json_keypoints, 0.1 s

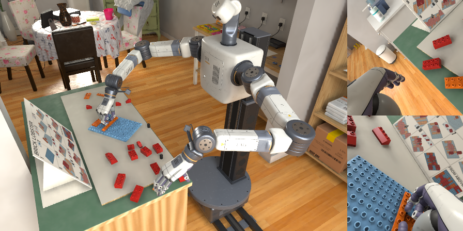R 631 -207 30, -1 0 -100, 82 57 -1, 9, tips 18 30 107, 18 64 108, 7 44 74, -10 41 65, -21 39 60. L 565 394 128, 0 0 -100, -98 17 0, 96, tips 15 12 123, 21 -106 124, 4 -106 125, -13 -107 122, -28 -104 102. Base. Camera 856 959 888, -38 -72 -58, -88 47 -1
{"right": {"points": [632.4, -206.6, 150.1, 619.5, -214.9, 30.2, 643.4, -198.5, 30.0], "thumb": [17.5, 29.6, 106.7], "index": [18.1, 63.6, 107.8], "middle": [6.6, 43.6, 74.0], "ring": [-9.8, 40.5, 65.5], "little": [-21.5, 38.8, 59.5]}, "left": {"points": [565.3, 394.4, 247.8, 508.0, 404.3, 127.9, 622.2, 384.3, 127.7], "thumb": [15.0, 12.0, 123.1], "index": [21.1, -105.7, 124.2], "middle": [4.0, -106.2, 125.3], "ring": [-12.5, -106.9, 121.5], "little": [-28.1, -104.4, 102.2]}, "base": [0.0, 0.0, 0.000]}

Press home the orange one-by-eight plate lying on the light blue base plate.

{"right": {"points": [632.6, -205.2, 143.9, 620.6, -214.5, 23.9, 643.9, -197.1, 23.8], "thumb": [17.7, 29.5, 106.8], "middle": [6.6, 43.5, 73.3], "ring": [-9.8, 40.5, 65.7], "little": [-20.9, 38.8, 59.2]}, "base": [0.0, 0.1, 0.000]}
